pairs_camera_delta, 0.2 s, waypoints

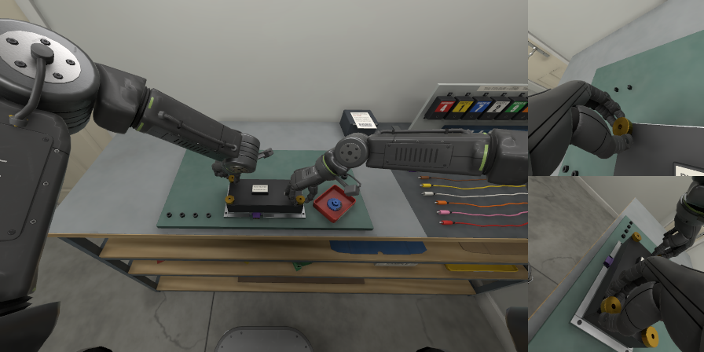R 101 66 564, 2 66 75, -100 -3 6, 19, tips 13 21 104, 21 51 106, 6 54 106, -8 34 54, -18 33 49. L -97 6 615, 0 66 75, 63 59 -51, 19, tips 14 -24 104, 20 -56 105, 5 -55 105, -9 -34 53, -18 -33 48. Base. Head 0 49. Camera 559, 0 -66 -75

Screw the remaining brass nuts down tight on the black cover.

R: position x=+0 y=+0 z=-1 rotation rx=+0.2 ry=+16.4 rz=+19.8 grip=-16 thumb thumb_x=+1 thumb_y=+13 thumb_z=-4 index index_x=-2 index_y=-8 index_z=-3 middle middle_x=-1 middle_y=-9 middle_z=-4 ring ring_x=+0 ring_y=+0 ring_z=-2 little little_x=+1 little_y=+0 little_z=-2 | L: position x=+1 y=+0 z=+0 rotation rx=-0.1 ry=+16.8 rz=+18.4 grip=-15 thumb thumb_x=-2 thumb_y=-14 thumb_z=-4 index index_x=-1 index_y=+6 index_z=-2 middle middle_x=+0 middle_y=+8 middle_z=-3 ring ring_x=+0 ring_y=+0 ring_z=-2 little little_x=+1 little_y=+0 little_z=-1 | base forward=+0 left=+0 turn_left=+0.0 | head pan=-0.1 tilt=+0.0
